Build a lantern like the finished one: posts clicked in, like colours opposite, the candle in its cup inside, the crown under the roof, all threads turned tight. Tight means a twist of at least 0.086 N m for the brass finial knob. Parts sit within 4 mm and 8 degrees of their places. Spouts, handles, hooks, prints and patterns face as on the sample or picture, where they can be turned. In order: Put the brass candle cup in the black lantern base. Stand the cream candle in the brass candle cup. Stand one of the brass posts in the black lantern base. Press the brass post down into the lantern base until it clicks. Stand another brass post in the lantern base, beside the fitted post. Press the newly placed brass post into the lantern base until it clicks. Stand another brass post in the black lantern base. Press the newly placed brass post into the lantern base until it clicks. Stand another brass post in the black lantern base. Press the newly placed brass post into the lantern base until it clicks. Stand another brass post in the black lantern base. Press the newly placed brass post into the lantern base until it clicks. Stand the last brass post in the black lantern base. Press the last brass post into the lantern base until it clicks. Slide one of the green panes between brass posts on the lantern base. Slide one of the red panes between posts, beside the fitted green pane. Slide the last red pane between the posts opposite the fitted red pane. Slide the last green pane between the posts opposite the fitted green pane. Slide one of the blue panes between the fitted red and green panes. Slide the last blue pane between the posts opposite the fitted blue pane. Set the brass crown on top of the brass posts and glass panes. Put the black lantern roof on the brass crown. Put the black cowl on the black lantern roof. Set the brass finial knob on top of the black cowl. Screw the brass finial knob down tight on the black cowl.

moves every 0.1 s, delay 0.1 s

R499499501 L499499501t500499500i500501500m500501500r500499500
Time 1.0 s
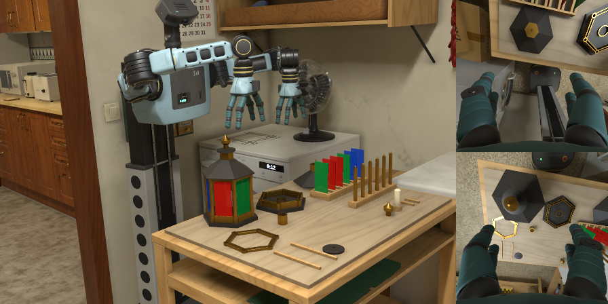C514 R509573645500600500560500580112t519434631i519566631m481566631r481434631e433529647 L554590738500600500441500420112t519566631i519434631m481434631r481566631e552540814

R499498501 L502501503500498500500t500488500i500512500m500512500r500488500
R499496501 L507502505500496500500t500488500i500512500m500512500r500488500
R499492501 L517506511500491500500t500489500i500511500m500511500r500489500
R499487501 L528509518500485500500t500489500i500511500m500511500r500489500
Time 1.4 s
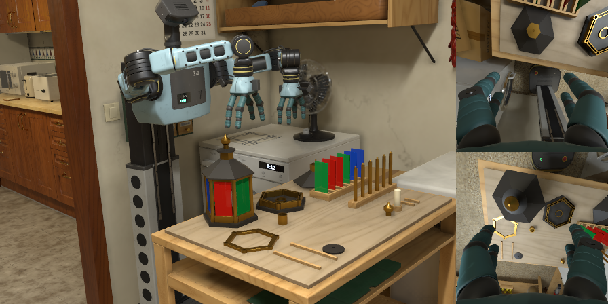C514 R509572645500600500560500580112t519434631i519566631m481566631r481434631e433529647 L555590738500600500443500418095t519555631i519444631m481444631r481556631e552541815

R499482501 L541513526500478500500t500489500i500511500m500511500r500489500
R499478501 L550516532500473499500t500489500i500511500m500511500r500489500
R499478501 L553518534500472499500t500489500i500511500m500511500r500489500
R499479501 L551517532500473499500t500489500i500511500m500511500r500489500
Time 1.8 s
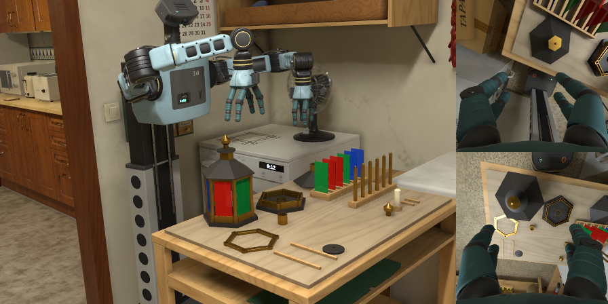C514 R509566645500600500559500580112t519434631i519566631m481566631r481434631e433528647 L568595747499600500465500406070t519542631i519456631m481456631r481544631e551543821

R499482501 L541514526500478499500t500489500i500511500m500511500r500489500
R499487501 L529510519500484499500t500488500i500512500m500512500r500488500
R498492500 L516505511500491499500t500489500i500512500m500512500r500488500
R498496500 L507502505t500494500i500511500m500511500r500489500
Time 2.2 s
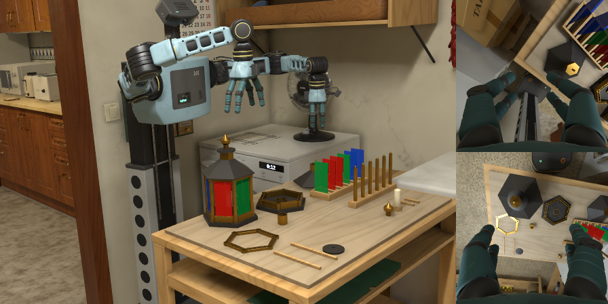C514 R509561646500600500560500580112t519434631i519566631m481566631r481434631e435525649 L582600756500600500489500401039t519526632i519471632m481471632r481529632e550546826

L502500502t500496499i500506499m500506499r500494499
Lt500495498i500506498m500506498r500494498
Lt500499500i500502500m500502500r500498500
Li500501500m500501500r500499500
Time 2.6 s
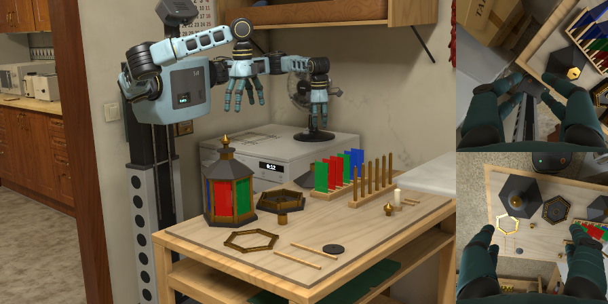C514 R509560646500600500560500580112t519434631i519566631m481566631r481434631e435525649 L583600756500600500490500400028t519522631i519478631m481478631r481522631e550546826

Lt500501501
hold
R498499501 L498498500
R497499501
hold
L498499500
hold
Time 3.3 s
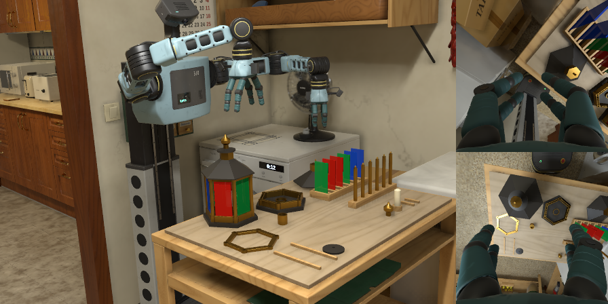C514 R508560646500600500560500580112t519434631i519566631m481566631r481434631e434525649 L583599756500600500490500400027t519522631i519478631m481478631r481522631e550546826

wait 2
B500500499
B501501495
B502503486
B503505476
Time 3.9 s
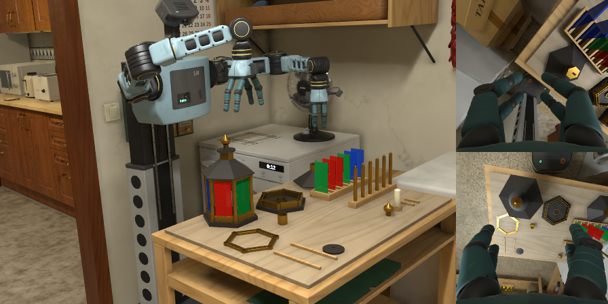C514 R508560645500600500560500580112t519434631i519566631m481566631r481434631e434525649 L583599756500600500490500401027t519522631i519478631m481478631r481522631e550546826

B504506467
B506508458
B507510450
B508511442
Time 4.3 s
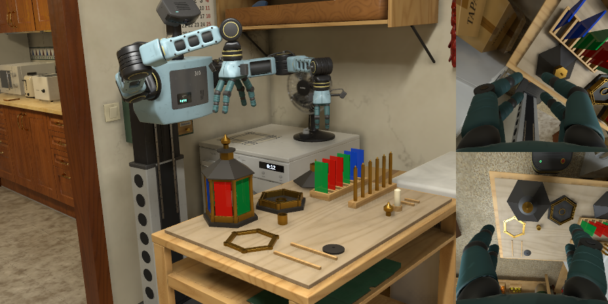C514 R499560640500600500567500574112t519434631i519566631m481566631r481434631e426525650 L584599743500600500481500402027t519522631i519478631m481478631r481522631e558546816

B509512435
B510513429
B511514425
B511515422
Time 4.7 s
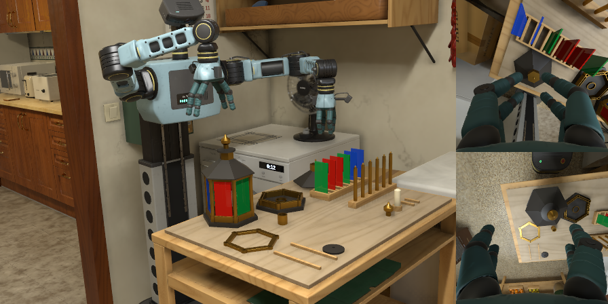C514 R481560632500600500580500561112t519434631i519566631m481566631r481434631e410525656 L583600718500600500463500407027t519522631i519478631m481478631r481522631e571546794

B512516419
B512516416
B512516416
B512515417
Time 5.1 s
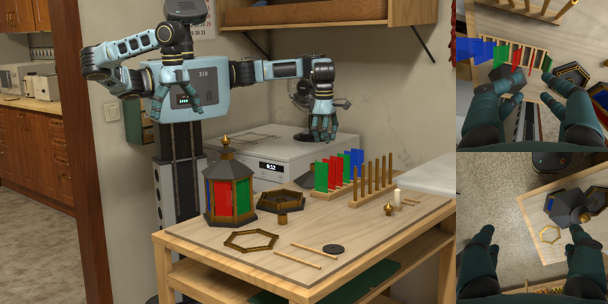C514 R456560627500600500592500540112t519434631i519566631m481566631r481434631e393525667 L575599686500600500442500419027t519522631i519478631m481478631r481522631e582546763

B512515419
B511515422
B510514426
B510513431
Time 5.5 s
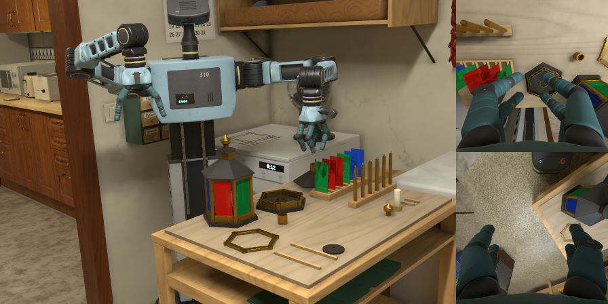C514 R426560629500600500599500514112t519434631i519566631m481566631r481434631e375525686 L557600654500600500423500437027t519522631i519478631m481478631r481522631e584546723

B509512437
B508511444
B507509451
B506508460
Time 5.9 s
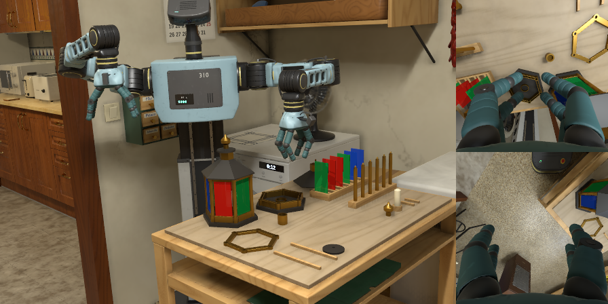C514 R410560634500600500600500498112t519434631i519566631m481566631r481434631e369525696 L543600637500600500413500450027t519522631i519478631m481478631r481522631e581546705

B504506469
B502504478
B501502488
hold
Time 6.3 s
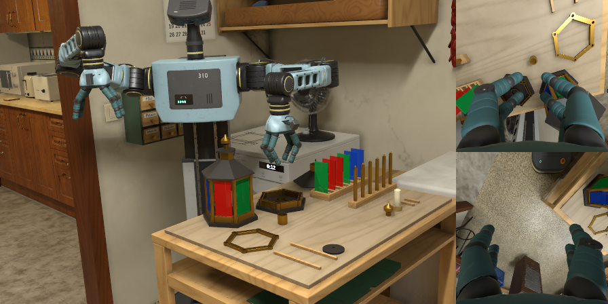C514 R400560638500600500599500488112t519434631i519566631m481566631r481434631e365525704 L533600629500600500409500459027t519522631i519478631m481478631r481522631e577546692

hold
hold
hold
hold
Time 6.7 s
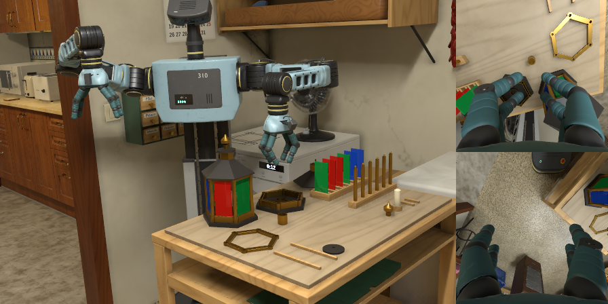C514 R399560638500600500599500488112t519434631i519566631m481566631r481434631e365525704 L532599628500600500409500459027t519522631i519478631m481478631r481522631e577546691

hold
L500509501
L500522501
L500544501
L500562501
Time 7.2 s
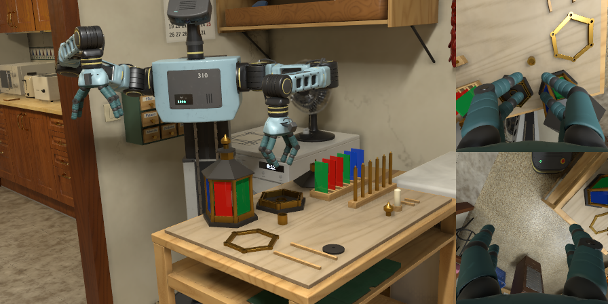C514 R399560638500600500599500488112t519434631i519566631m481566631r481434631e365525704 L532602628500600500409500459027t519522631i519478631m481478631r481522631e577547691

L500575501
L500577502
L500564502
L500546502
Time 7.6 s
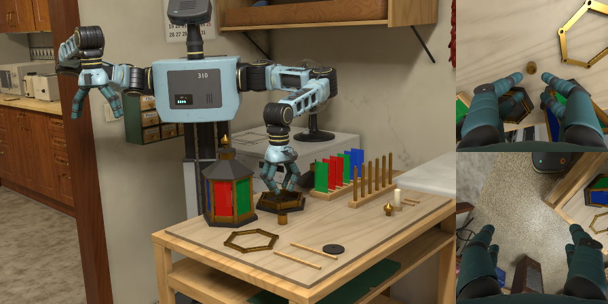C514 R399560638500600500599500488112t519434631i519566631m481566631r481434631e365525704 L532628628500600500409500459027t519522631i519478631m481478631r481522631e575556689

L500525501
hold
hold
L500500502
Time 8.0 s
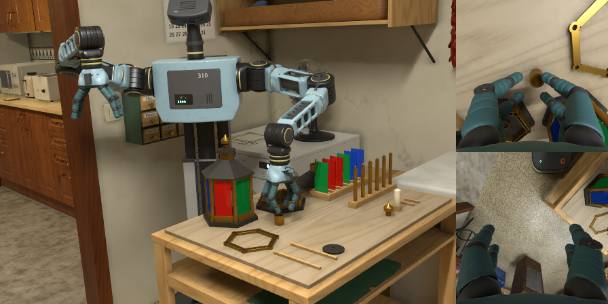C514 R399560638500600500599500488112t519434631i519566631m481566631r481434631e365525704 L532637628500600500409500459027t519522631i519478631m481478631r481522631e574558689

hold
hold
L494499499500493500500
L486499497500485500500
